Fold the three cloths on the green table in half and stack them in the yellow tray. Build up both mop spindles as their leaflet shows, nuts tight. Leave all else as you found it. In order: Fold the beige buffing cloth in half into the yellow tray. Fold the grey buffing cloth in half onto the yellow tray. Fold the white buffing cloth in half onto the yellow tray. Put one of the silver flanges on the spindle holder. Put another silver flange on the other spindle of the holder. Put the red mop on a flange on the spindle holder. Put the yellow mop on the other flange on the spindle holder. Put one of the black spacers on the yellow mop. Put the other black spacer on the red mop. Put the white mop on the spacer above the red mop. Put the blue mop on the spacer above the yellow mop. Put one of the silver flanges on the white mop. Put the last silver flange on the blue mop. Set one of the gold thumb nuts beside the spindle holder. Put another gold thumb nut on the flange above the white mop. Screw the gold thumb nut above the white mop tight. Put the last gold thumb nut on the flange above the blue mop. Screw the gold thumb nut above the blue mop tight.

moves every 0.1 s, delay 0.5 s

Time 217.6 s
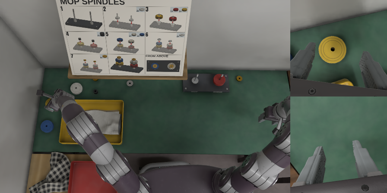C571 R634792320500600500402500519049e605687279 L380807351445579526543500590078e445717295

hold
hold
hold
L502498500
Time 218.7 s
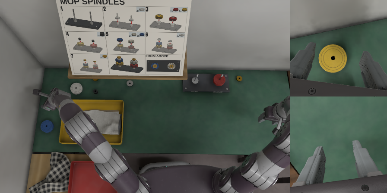C571 R634792320500600500402500519049e605687279 L378807351444579526542500591078e445718295

L497509498
L499509498
L500509499
L500509500
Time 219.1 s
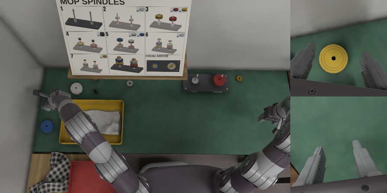C571 R634792320500600500402500519049e605687279 L377809351444579526542500591078e444719295

L500510499
L500509499
L500507499
L501505499
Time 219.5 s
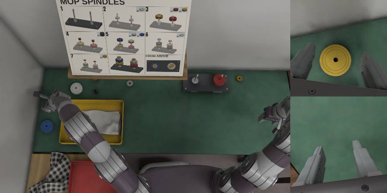C571 R634792320500600500402500519049e605687279 L376813351444579526541500591078e443722296

L501502499
hold
hold
hold
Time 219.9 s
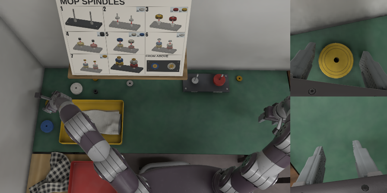C571 R634792320500600500402500519049e605687279 L376817351444579526541500591078e442725296

L500499499500500500460
L500499499500500500460
L501499499500500500460
L501499500500500500490
L501499500500500500490
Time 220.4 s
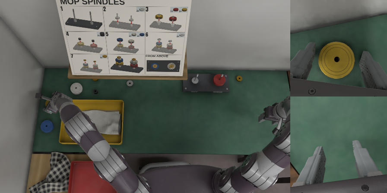C571 R634792320500600500402500519049e605687279 L376818351444579526541500591078e442726297

L500499499500500500490
hold
hold
hold
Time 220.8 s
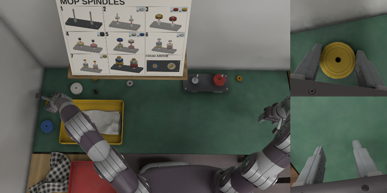C571 R634792320500600500402500519049e605687279 L376818351444579526541500591058e442726297

hold
L500497499
L501495499
L501492499
L501490499
L501486499
L502483499
L506482498500501500500
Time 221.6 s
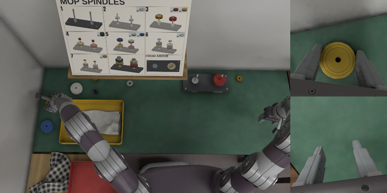C571 R634792320500600500402500519049e605687279 L376817351444579525541500591058e442726297

L512484497500502500500
L520486496500504500500
L527489495500505500500
L534491494500507500500
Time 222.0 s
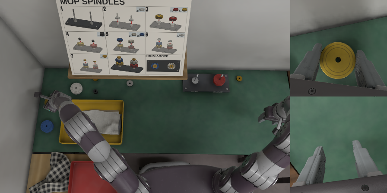C571 R634792320500600500402500519049e605687279 L376813351444579526542500591058e443723296

L540493494500509500500
L544494493500509499500
L546495493500509499500
L546496495499510499500
